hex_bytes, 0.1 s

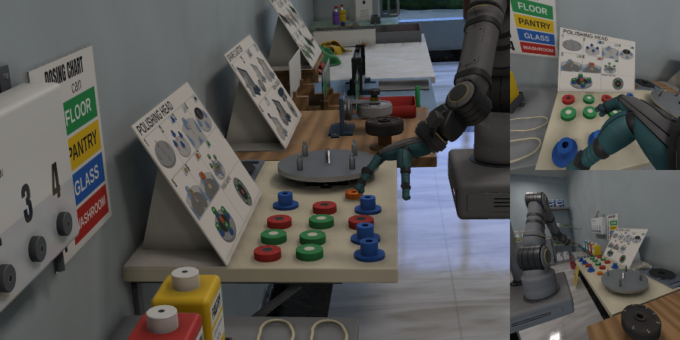R 201 470 1465, -38 82 -43, -75 0 67, 81, tips 13 -10 103, 18 89 104, 3 90 105. Base. Camera 581, -2 27 96, 100 6 0

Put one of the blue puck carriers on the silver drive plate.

8097FF86380080080024F80084D8008007B38008007C0800800800800
